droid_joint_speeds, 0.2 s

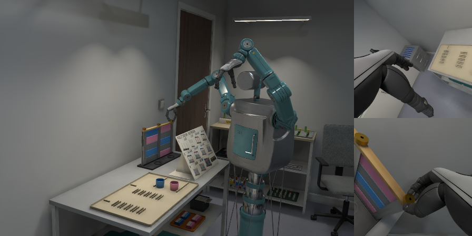R joints 30 138 -65 109 102 -22 39, 253 -670 281, -1 1 -100, 67 -75 -1, 19, tips 16 31 124, 22 66 125, 4 63 125. L joints 132 26 -63 70 79 -115 42, 478 184 624, 0 0 -100, -100 0 0, 96, tips 15 12 123, 21 -106 124, 4 -106 125. Torso joints 348. Base. Camera 1537 1370 750, -54 -82 -18, -84 54 4

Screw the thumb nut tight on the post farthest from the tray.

[-0.85, 0.25, 0.37, 0.20, -1.03, -0.28, 2.69, 0.96, 0.000, 0.000, 0.000, 0.000, 0.000, 0.000, 0.000, 0.000, 0.000, 0.01, 0.00, 0.00, 0.01, 0.00, -0.01, 0.01, 0.00, 0.000, 0.000, 0.000, 0.000, 0.000, 0.000, 0.000, 0.000, 0.000, -0.001, 0.000, 0.000, 0.00]
